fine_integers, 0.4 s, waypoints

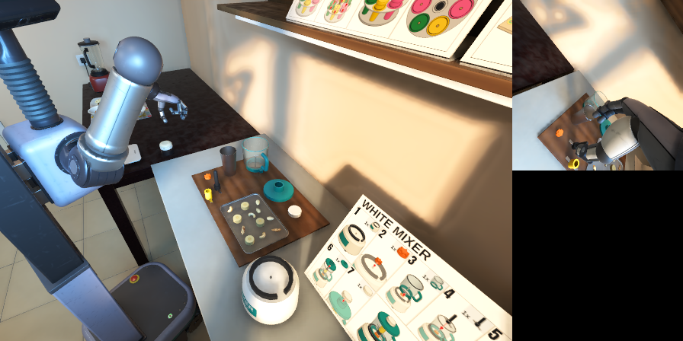R 396 -28 305, 0 0 -100, 92 -39 0, 48, tips 13 9 105, 20 70 105, 5 70 105, -8 34 56. Base. Camera -84 -776 726, 62 48 -62, 61 -79 -1
39552,-2772,30475,-26162,-17366,-81,4800,1260,920,10452,1977,6981,10531,517,6980,10524,-830,3367,5551,0,0,0

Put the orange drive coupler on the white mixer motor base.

43635,-6657,14824,-27860,-14455,-31,4797,1275,971,10457,1974,7000,10531,515,6955,10536,-829,3364,5481,6,7,1
